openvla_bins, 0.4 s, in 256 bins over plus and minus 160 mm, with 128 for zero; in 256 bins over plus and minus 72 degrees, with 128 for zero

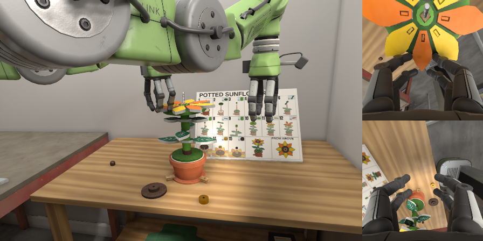R 212 -19 557, 7 96 26, -48 26 -84, 49, tips 18 -33 147, 18 32 147, -18 32 146, -18 -32 147. L -65 -42 680, 8 96 25, 54 17 -83, 39, tips 18 27 146, 18 -29 146, -18 -18 144, -18 17 144. Base. Camera 402, -7 -96 -26

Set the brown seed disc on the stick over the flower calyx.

128 128 128 128 128 128 99 128 128 128 128 128 128 128 128 128 128 128 128 119 129 122 128 128 128 76 128 127 128 128 129 128 128 123 130 128 134 130 128 128 128
